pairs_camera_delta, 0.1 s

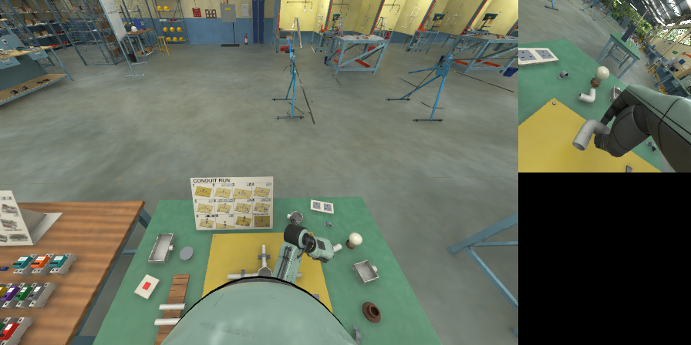R 251 365 774, 0 70 71, 100 -1 1, 10, tips 20 36 148, 21 76 150, 8 54 76, -13 51 67. Base. Head 0 45. Camera 891, 0 -71 -71

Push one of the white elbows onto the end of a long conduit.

position x=+0 y=+1 z=-2 rotation rx=+0.1 ry=+0.0 rz=+0.0 grip=-10 thumb thumb_x=+1 thumb_y=+12 thumb_z=-3 index index_x=+2 index_y=-12 index_z=-3 middle middle_x=+0 middle_y=+0 middle_z=+0 ring ring_x=+0 ring_y=+0 ring_z=+0 | base forward=-26 left=+0 turn_left=+0.0
